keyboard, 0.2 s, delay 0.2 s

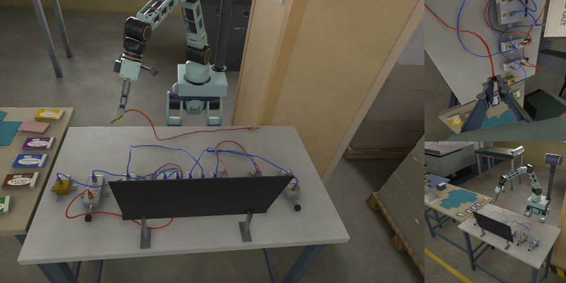R -272 637 829, -22 91 -35, 21 -31 -93, 11. Base. Camera 1809, 6 68 73, 100 -9 0

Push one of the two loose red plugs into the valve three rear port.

> d37 s27 i1 e5 l6 x11
